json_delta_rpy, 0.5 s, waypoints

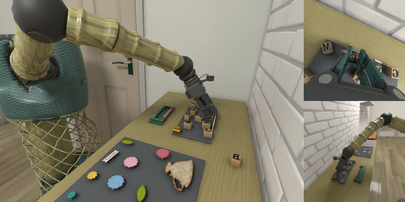R 924 -278 50, 56 -10 -82, -19 -98 -1, 21. Base. Camera 739 -929 355, -10 92 -38, 99 11 -1

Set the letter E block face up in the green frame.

{"arm": {"position": {"x": -1.1, "y": 0.1, "z": 15.9}, "grip": 0.00}}
